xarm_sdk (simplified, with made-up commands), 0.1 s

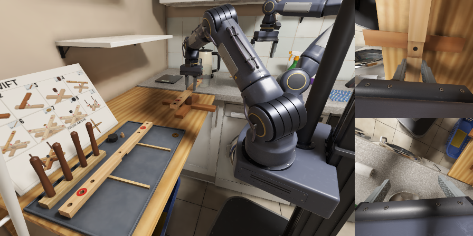R 240 -378 256, 0 0 -100, 72 70 0, 110. L 513 -101 100, 0 0 -100, 97 25 0, 31. Base. Camera 30 700 401, 52 -72 -46, -81 -58 -1
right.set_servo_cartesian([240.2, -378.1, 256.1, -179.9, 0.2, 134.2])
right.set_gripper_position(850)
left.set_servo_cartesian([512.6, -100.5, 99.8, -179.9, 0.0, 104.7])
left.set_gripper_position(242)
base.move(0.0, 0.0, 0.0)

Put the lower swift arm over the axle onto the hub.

right.set_servo_cartesian([240.3, -378.1, 256.1, -179.9, 0.2, 134.2])
left.set_servo_cartesian([513.1, -100.7, 93.0, -180.0, -0.1, 104.8])
left.set_gripper_position(0)
base.move(0.0, -0.1, 0.0)
